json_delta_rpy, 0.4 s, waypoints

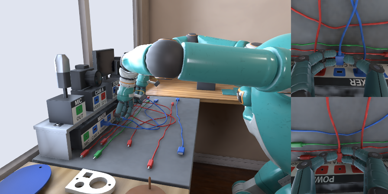R 611 -131 33, 17 2 -99, -3 100 1, 7, tips 0 -13 129, 12 12 130, -12 11 130. L 614 98 30, 19 -2 -98, 4 100 -1, 14, tips 0 17 129, 12 -15 130, -12 -14 131. Base. Camera 308 833 346, 26 -93 -27, -96 -27 -1

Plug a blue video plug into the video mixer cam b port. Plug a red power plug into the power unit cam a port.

{"right": {"position": {"x": 18.4, "y": 1.0, "z": -2.0}, "grip": 0.00, "thumb": {"thumb_x": 0.0, "thumb_y": 20.0, "thumb_z": -14.0}, "index": {"index_x": 0.0, "index_y": -19.0, "index_z": -14.0}, "middle": {"middle_x": 0.0, "middle_y": -18.3, "middle_z": -11.4}}, "left": {"position": {"x": 16.5, "y": 0.4, "z": 0.0}, "grip": 0.00, "thumb": {"thumb_x": 0.0, "thumb_y": -20.2, "thumb_z": -13.9}, "index": {"index_x": 0.0, "index_y": 17.9, "index_z": -11.0}, "middle": {"middle_x": 0.0, "middle_y": 18.1, "middle_z": -10.0}}, "base": {"forward": 0.1, "left": 0.1, "turn_left": 0.0}}
